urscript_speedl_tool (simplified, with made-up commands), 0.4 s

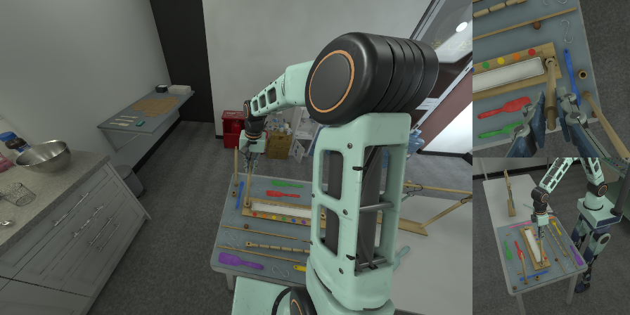R 62 512 489, 0 100 0, -98 0 18, 14. Base. Camera 1599, 0 67 74, 100 0 0

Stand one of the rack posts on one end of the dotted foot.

speedl(in_tool([0.002, -0.001, 0.006, 0.00, 0.00, 0.00]), a=5)
rq_move(255)
set_base([0.000, 0.000, 0.000])
